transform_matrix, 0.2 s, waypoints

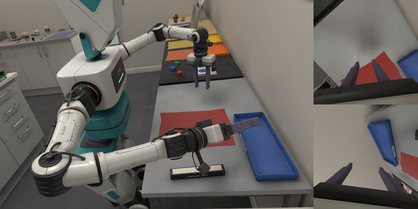R 593 -298 209, 83 52 -21, -53 60 -60, 104. L 515 160 128, 0 0 -100, 87 -49 0, 50. Base. Camera 423 -885 672, -13 85 -51, 99 6 -15
right matrix: 0.190 -0.526 0.829 0.593 -0.610 0.599 0.520 -0.298 -0.770 -0.604 -0.207 0.209; gripper: 0.104
left matrix: 0.492 0.870 -0.002 0.515 0.870 -0.492 -0.003 0.160 -0.004 0.000 -1.000 0.128; gripper: 0.050
base: 0.000 0.000 0.000

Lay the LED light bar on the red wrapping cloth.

right matrix: 0.127 -0.506 0.853 0.595 -0.542 0.684 0.487 -0.295 -0.830 -0.525 -0.187 0.219; gripper: 0.101
left matrix: 0.438 0.899 -0.002 0.519 0.899 -0.438 -0.003 0.167 -0.004 0.000 -1.000 0.126; gripper: 0.041
